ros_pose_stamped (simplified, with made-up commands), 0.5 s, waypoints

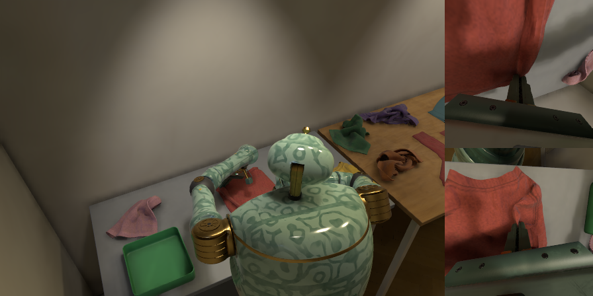R 329 -10 39, -22 42 -88, -26 85 47, 3. L 588 118 31, 9 56 -82, -25 81 53, 3. Base. Camera -474 296 1152, 75 -14 -64, -22 -97 -6
right_pose: {position: {x: 0.3292, y: -0.0102, z: 0.0394}, orientation: {x: 0.153, y: -0.957, z: -0.233, w: 0.078}}
right_gripper: {position: 0.0026}
left_pose: {position: {x: 0.5885, y: 0.1177, z: 0.0309}, orientation: {x: -0.106, y: 0.949, z: 0.286, w: 0.078}}
left_gripper: {position: 0.0031}
base: {forward: 0.0000, left: 0.0000, turn_left: 0.000}

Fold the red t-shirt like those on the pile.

right_pose: {position: {x: 0.3349, y: -0.0300, z: 0.0394}, orientation: {x: 0.153, y: -0.957, z: -0.233, w: 0.078}}
right_gripper: {position: 0.0126}
left_pose: {position: {x: 0.5910, y: 0.1110, z: 0.0309}, orientation: {x: -0.106, y: 0.949, z: 0.286, w: 0.079}}
left_gripper: {position: 0.0132}
base: {forward: 0.0002, left: 0.0001, turn_left: 0.000}
